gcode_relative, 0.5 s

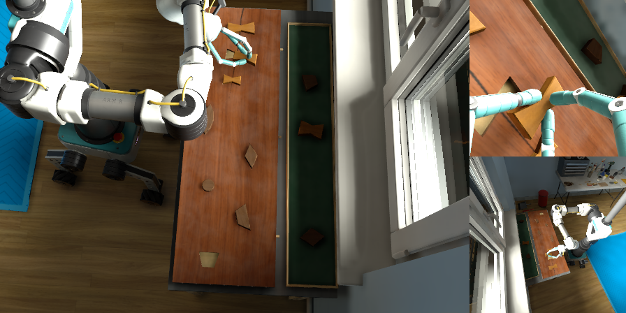R 536 157 75, 68 1 -73, 37 -86 34, 13, tips 0 -15 199, 8 5 198, -12 7 199. Base. Camera 660 -573 1377, -6 30 -95, 98 22 0

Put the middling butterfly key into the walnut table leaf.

G91 G1 X-10.3 Y-4.5 Z-2.8 A-0.1 B0.0 C0.3 S0.0
